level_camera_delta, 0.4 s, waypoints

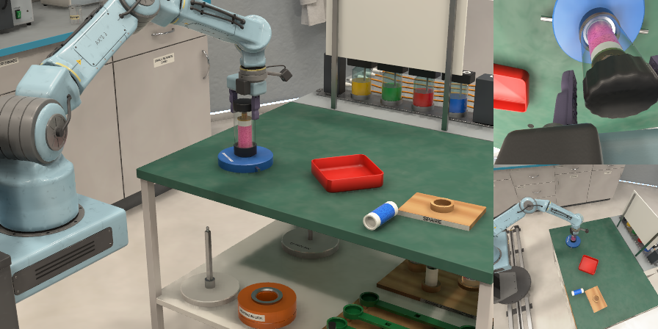R 3 623 1913, 0 100 0, -66 0 75, 68. Base. Camera 762, -1 37 93, 100 2 0

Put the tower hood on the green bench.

R485500500500550500500 B500500500
